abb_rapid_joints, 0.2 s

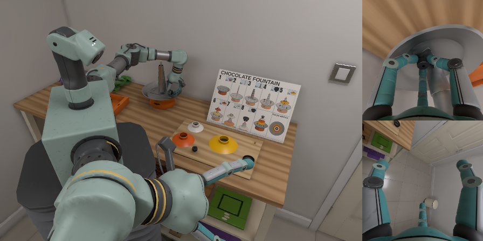R joints 95 116 -35 135 -88 92 -126, 258 -404 446, 80 19 -57, 46 -81 36, 142, tips 0 -82 147, 71 41 147, -71 41 147. L joints 94 63 -109 65 123 -107 78, 462 597 94, -19 17 -97, -74 -68 2, 22, tips 0 19 146, 16 -10 145, -17 -9 145. Torso joints 412. Camera 103 -636 820, 26 76 -59, 95 -32 0
T_ROB_R: MoveAbsJ [95.2,115.7,-35.1,134.9,-87.7,92.4,-125.9], vmax, fine, tool0;
T_ROB_R: g_MoveTo 142.1;
T_ROB_R: Set_thumb [0.0,-81.8,146.7];
T_ROB_R: Set_index [70.7,40.7,146.7];
T_ROB_R: Set_middle [-70.7,40.7,146.7];
T_ROB_L: MoveAbsJ [94.4,62.8,-109.1,64.5,122.7,-107.2,78.2], vmax, fine, tool0;
T_ROB_L: g_MoveTo 22.4;
T_ROB_L: Set_thumb [0.0,19.0,145.9];
T_ROB_L: Set_index [16.4,-9.8,145.1];
T_ROB_L: Set_middle [-17.0,-9.5,144.7];
Set_torso [411.5];

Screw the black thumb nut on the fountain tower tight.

T_ROB_R: MoveAbsJ [95.4,115.9,-35.3,135.0,-87.7,92.3,-125.9], vmax, fine, tool0;
T_ROB_L: MoveAbsJ [91.7,63.2,-104.3,64.4,121.7,-109.4,45.7], vmax, fine, tool0;
T_ROB_L: g_MoveTo 4.6;
T_ROB_L: Set_thumb [0.0,-0.3,135.6];
T_ROB_L: Set_index [-6.2,3.5,130.8];
T_ROB_L: Set_middle [4.7,2.7,131.0];
